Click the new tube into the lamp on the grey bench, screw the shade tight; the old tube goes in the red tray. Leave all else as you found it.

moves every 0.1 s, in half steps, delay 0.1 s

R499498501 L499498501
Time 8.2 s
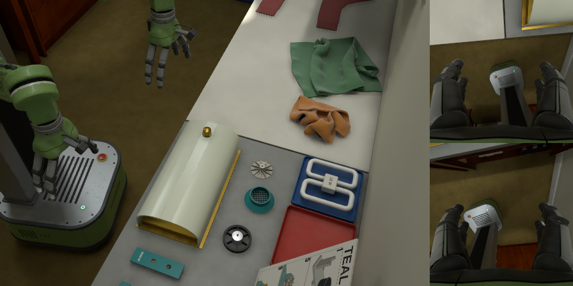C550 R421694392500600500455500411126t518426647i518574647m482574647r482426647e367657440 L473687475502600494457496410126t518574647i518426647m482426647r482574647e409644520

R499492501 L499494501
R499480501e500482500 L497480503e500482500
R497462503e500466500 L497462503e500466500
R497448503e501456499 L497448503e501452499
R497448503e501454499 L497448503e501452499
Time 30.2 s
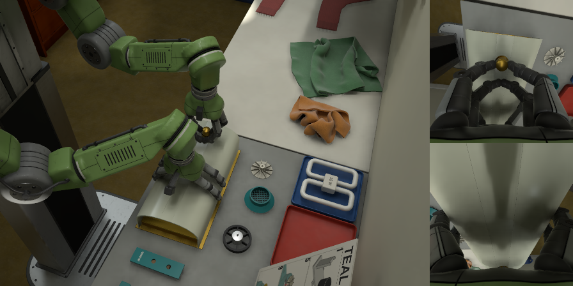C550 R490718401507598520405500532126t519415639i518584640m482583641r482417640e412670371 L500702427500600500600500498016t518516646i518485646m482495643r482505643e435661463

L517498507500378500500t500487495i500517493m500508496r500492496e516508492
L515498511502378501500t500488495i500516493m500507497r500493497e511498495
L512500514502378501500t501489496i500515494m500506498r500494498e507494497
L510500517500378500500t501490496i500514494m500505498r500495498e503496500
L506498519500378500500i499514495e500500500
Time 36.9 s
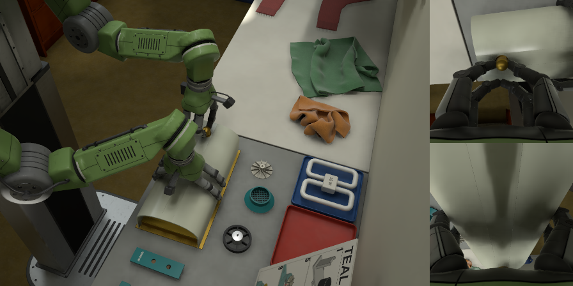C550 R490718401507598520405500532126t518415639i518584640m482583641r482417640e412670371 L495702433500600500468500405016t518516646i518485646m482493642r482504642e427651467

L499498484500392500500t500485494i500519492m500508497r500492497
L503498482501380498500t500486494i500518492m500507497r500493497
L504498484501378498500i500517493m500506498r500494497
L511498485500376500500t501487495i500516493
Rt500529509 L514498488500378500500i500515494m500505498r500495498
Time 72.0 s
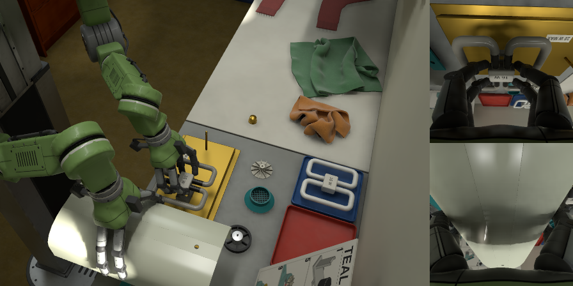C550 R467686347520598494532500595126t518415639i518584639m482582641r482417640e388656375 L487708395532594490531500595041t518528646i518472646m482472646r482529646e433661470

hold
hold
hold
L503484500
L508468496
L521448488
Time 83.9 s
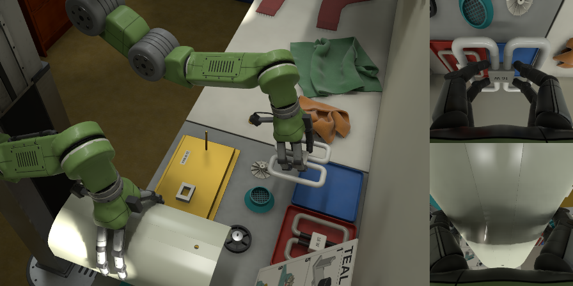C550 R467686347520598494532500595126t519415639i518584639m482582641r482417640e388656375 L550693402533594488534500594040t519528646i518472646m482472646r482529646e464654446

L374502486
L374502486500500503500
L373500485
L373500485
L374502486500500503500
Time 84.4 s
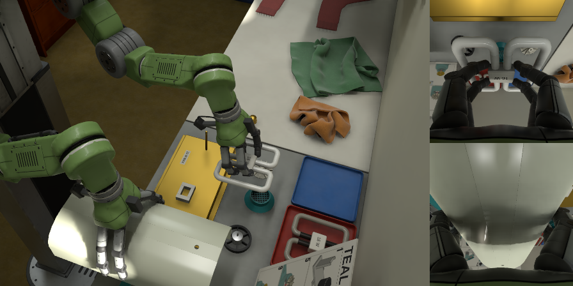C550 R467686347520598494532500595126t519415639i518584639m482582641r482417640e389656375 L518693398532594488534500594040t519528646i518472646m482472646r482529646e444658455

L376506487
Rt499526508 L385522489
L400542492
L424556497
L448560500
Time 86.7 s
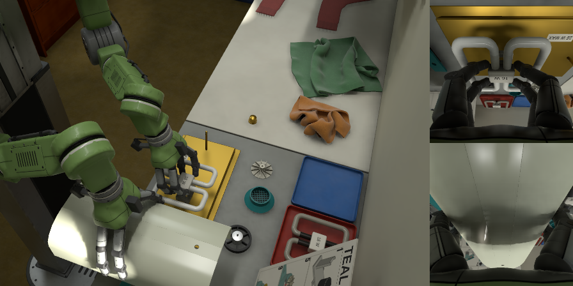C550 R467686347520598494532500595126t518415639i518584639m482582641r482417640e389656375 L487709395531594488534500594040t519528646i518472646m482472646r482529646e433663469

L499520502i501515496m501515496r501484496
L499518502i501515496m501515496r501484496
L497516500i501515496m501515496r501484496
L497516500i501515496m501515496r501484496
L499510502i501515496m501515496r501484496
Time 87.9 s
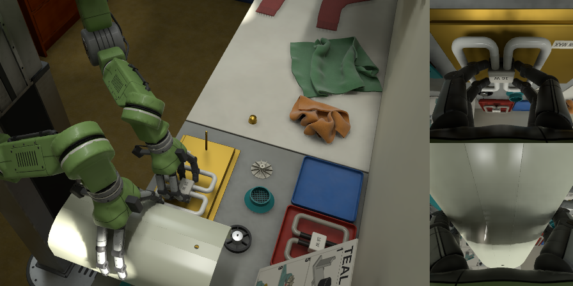C550 R467686347520598494532500595126t518415639i518584639m482582641r482417640e389656375 L487715395531594489534500594039t518527646i518472646m482472646r482528646e432665470

L499504502t500466484i501546475m501547475r501453475
L500508500i501546474m501547474r501453474
L500512500i501546475m501547474r501453475
L500516500i501543476m501547474r501453474
L500520500i501543476m501547474r501453474
L500524500
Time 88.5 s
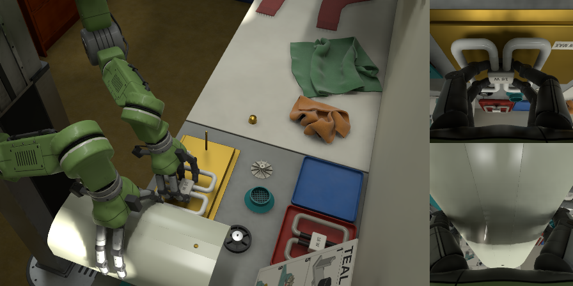C550 R467686347520598494532500595126t518415639i518584639m482582641r482417640e389656375 L487716395531594488534501594035t519526645i518475645m482473646r482528645e432665470

L500528500
L500532500
hold
L500524503
L500516503
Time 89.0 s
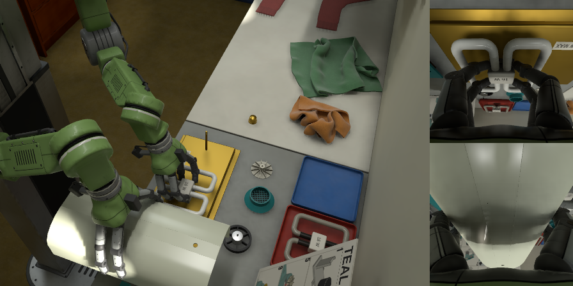C550 R466686347520598493532500595126t518415639i518584639m482582641r482417640e389657375 L487716395531594487534501594035t519526645i518475644m482473646r482528645e432665470

L500508500
L500504500
L500500500
L500498500
L500498500
hold
L500496500
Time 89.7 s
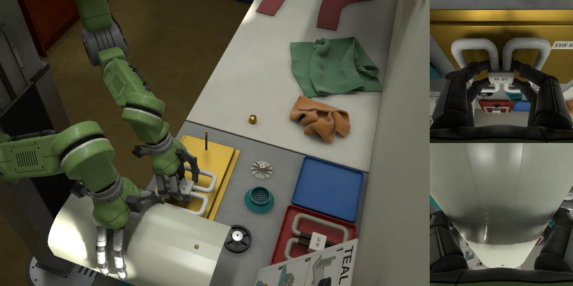C550 R467686347520598494532500595126t518415639i518584639m482582641r482417640e389657375 L487715395531594489534500594035t519525645i518475645m482473646r482528645e432665470

hold
L500498500
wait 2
L500502500
L500506500
L500510500
L500512500
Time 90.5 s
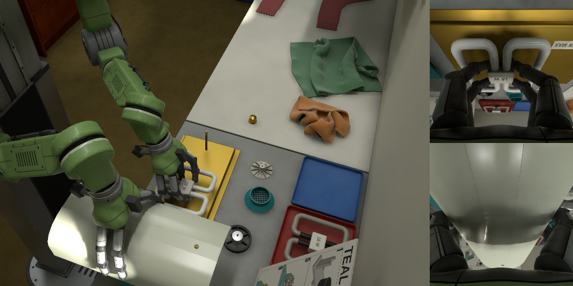C550 R467686347520598494532500595126t518415639i518584639m482582641r482417640e389656375 L487715395531594488534501594035t519525645i518475645m482473646r482528645e432665470

L500518500
L500524500
L499530502
Rt500526508i500458510 L499534502
L500538503
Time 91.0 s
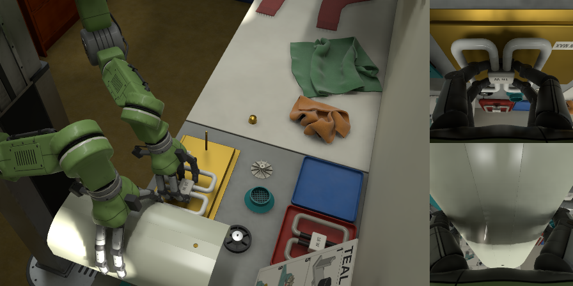C550 R466686347520598493532500595126t518415639i518584639m482582641r482417640e389656375 L487716395532594487534501594035t519526645i518475644m482473646r482528645e432665470

L500540503
L500530503
L500518503
L502510501
L500502500
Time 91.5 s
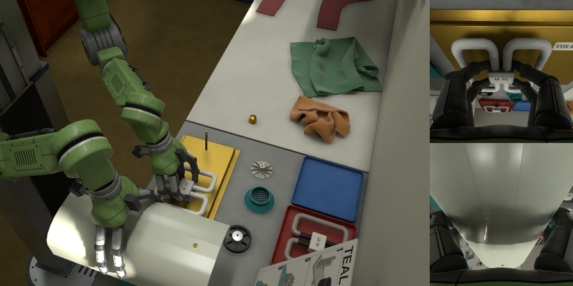C550 R467686347520598494532500595126t518415639i518584639m482582641r482417640e389657375 L487716395531594488533501594035t519526645i518475644m482473646r482528645e432665470

L500498500
L500496500
hold
L500496500
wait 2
Lt500483494i500524491m500526491r500474491
Lt500501500i500501500m500501500r500499500
Li500499500m500499500r500501500
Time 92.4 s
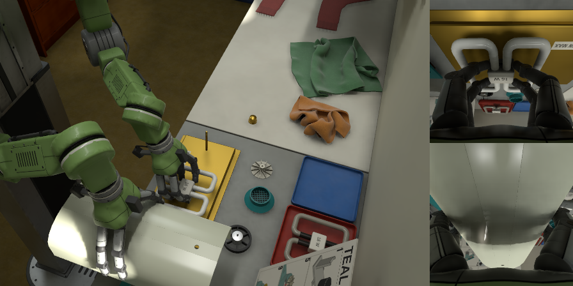C550 R467686347520598494532500595126t518415639i518584639m482582641r482417640e389656375 L487716395531594488534501594035t519526645i518475645m482472646r482528646e432665470

Lt500502500i500498500m500499500r500501500
Lt500501500i500498500m500499500r500501500
Lt500502500i500498500m500499500r500501500
Lt500503500i500497500m500498500r500502500
L499500502
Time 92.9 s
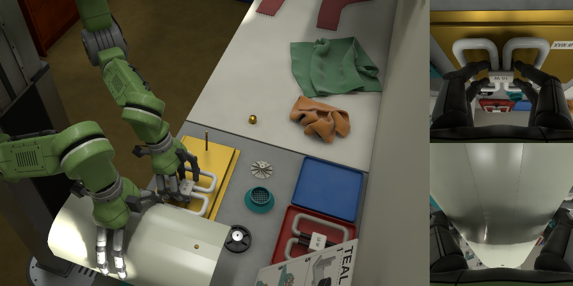C550 R467686347520598494532500595126t518415639i518584639m482582641r482417640e389656375 L487715395531594488534501594044t519530645i518470645m482469646r482532646e432665470

Lt500501500
Lt500501500i500498500m500498500
L499492502t499502501i500498501r500501500
L499478502i500498501
R501498506500496500500 L500456503t499502501i500498501m500499500
R503498512499490502500 L502434504499498502500
R509498521499482502500 L519430521498488506500
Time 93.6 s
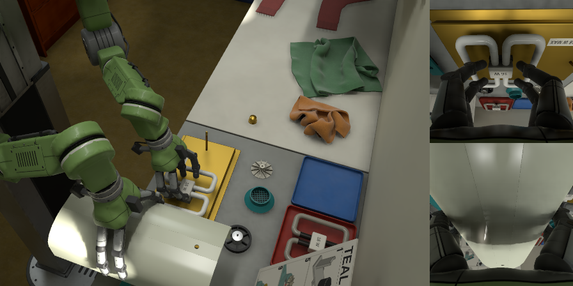C550 R467686347520598494531500595126t518415639i518584639m482582641r482417640e389656374 L487709395531594488534501594051t518533646i518467646m482467646r482533646e433663469

R514498532499474502500 L545440547497474510500
R517498542500466503500 L567452571495462514500
R521498550499460504500 L578464583494456518500
R523500554500456503500 L585472588494454518500
R523500554502454504500 L587480587497452518500
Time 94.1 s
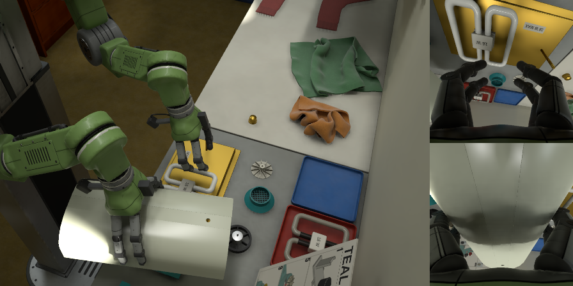C550 R471687357518598498503501600126t518415639i518584639m482582641r482417640e392656371 L501696410522597491507508599051t518534646i518466646m482467646r482533646e434660464

R523500554503454502500 L587488587498452516500e545482471
R525500555502454501500 L587498587499456514500
R524500556502454501500 L581510590501460513500
R522500555503454500500 L570522592502462511500
R522498555504454498500 L560532592502464511500
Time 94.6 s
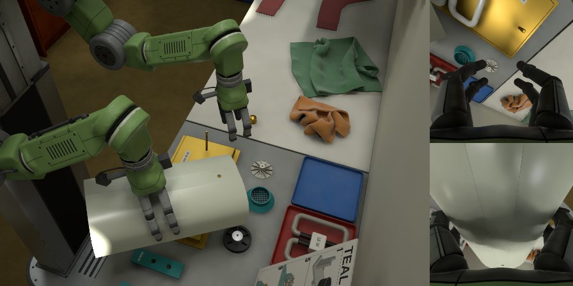C550 R478687371514599506462500593126t518415639i518584639m482582641r482417640e399656369 L522695432511599495468508594051t518534646i518466646m482467646r482533646e447657459

R520498554504454498500 L551538591501468508500
R520498554504456498500 L543540590503470507500
R523498554502456497500 L535540592504470508500
R522500555504454495500 L528538584504472508500
R523500554505454496500 L524532574503474507500
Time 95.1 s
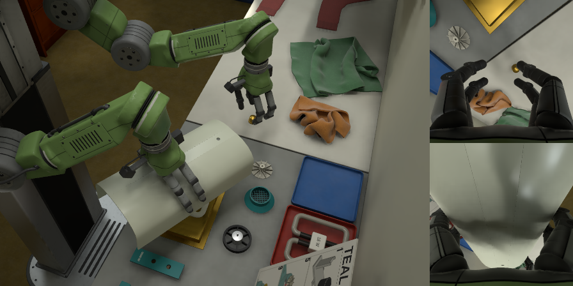C550 R484688385511598513428499570126t518415639i518584639m482582641r482417640e407657369 L533705456503600498443503582051t518534646i518466646m482467646r482533646e457658462

R521508552505456496500 L519526556502480504500
R521520550505458494500 L514518539503486502500
R515538540505464494500 L510510524503492500500
R509552529504476495500 L505504513503496500500
R504562518502486497500 L501502506502498501500
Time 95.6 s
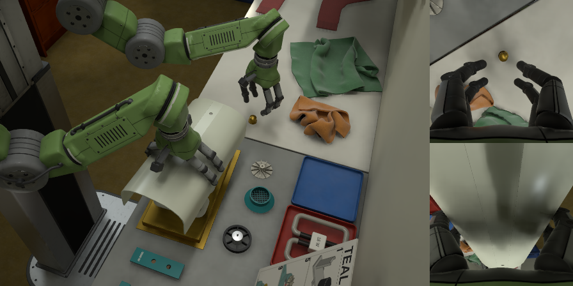C550 R489694398508598520408499539126t518415639i518584639m482582641r482417640e413662371 L538711467500600500432500573051t518534646i518466646m482467646r482533646e461659464

R503566510502492497500 L500500503500498500500
R501560506501494498500 L499498502
R499550502501496498500
R499534502
R497522500
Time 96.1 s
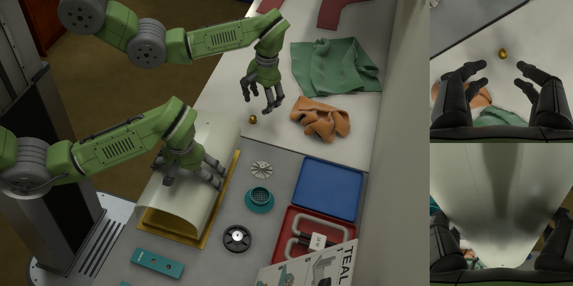C550 R490709401507597522405500532126t518415639i518584639m482582641r482417640e412666371 L538711468500600500431500573051t518534646i518466646m482467646r482533646e462659464

R497510500501500498500
hold
R498498499
R498498499
hold
hold
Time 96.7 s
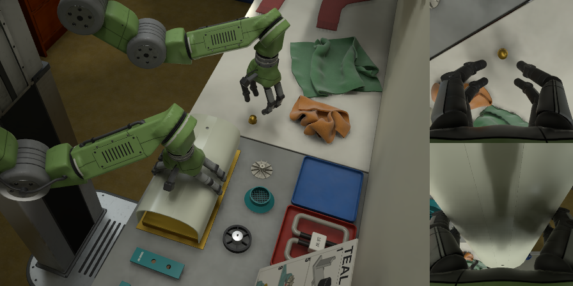C550 R490712401508597522405500532126t518415639i518584639m482582641r482417640e411667370 L538711468500600500431500573051t518534646i518466646m482467646r482533646e462659464

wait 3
L497498498
hold
hold
Ri500457510m500430505
hold
R498498499 Lt500498500i500502500m500502500r500498500
R497504498500498500500 L497502500500496500500t500495500i500505500m500505500r500496500
R498512496 L494508501500490500500
R498516496 L493514503500480500500t500495500i500505500m500505500r500496500
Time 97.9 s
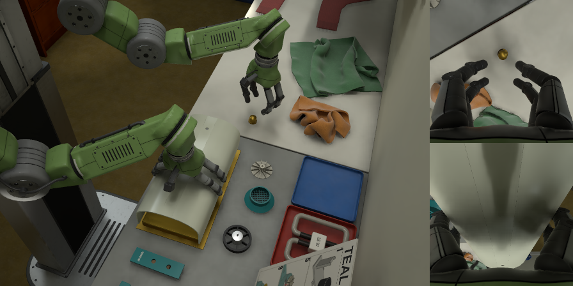C550 R490713401507597522405500531126t518415639i518584639m482582641r482417640e411667370 L538712468500600500429500570044t518530646i518470646m482470646r482530646e461659464

R497516498 L492520504500476500500t500495500i500504500m500505500r500496500
R496516499 L492528504500474500500i500504500r500496500
R497516500 L492532504501476498500t500494498i500510498m500510498r500491498
R498510499 L493536503501482498500t501500500i500501500m500501500r500499500
R498506499 L496536502500490500500t500501501r500500501
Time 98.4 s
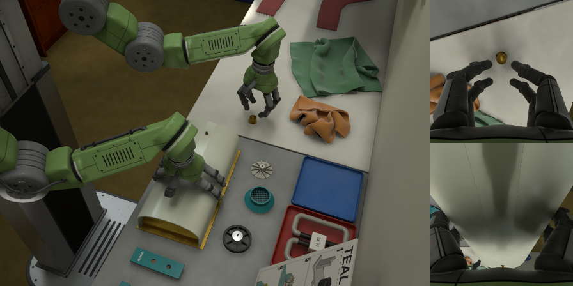C550 R490718400507597522405500531126t518415639i518584639m482582641r482417640e411668370 L536719469500600500416500555029t518523645i518478645m482479646r482523645e459662464

L497530500
L497520500
L498510499
L498504499
hold
